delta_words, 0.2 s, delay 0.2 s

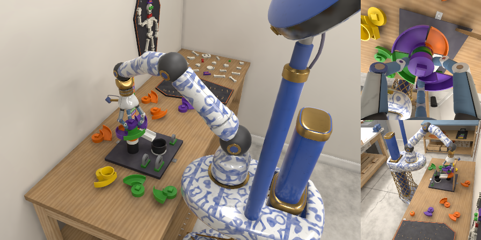R -184 811 1065, 11 99 -6, 63 -2 78, 52, tips 0 -34 146, 30 17 146, -29 17 146. Base. Camera 999, 3 59 80, 100 -5 0

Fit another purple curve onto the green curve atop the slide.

R down 11 close 15t500527489i467480482m533481482
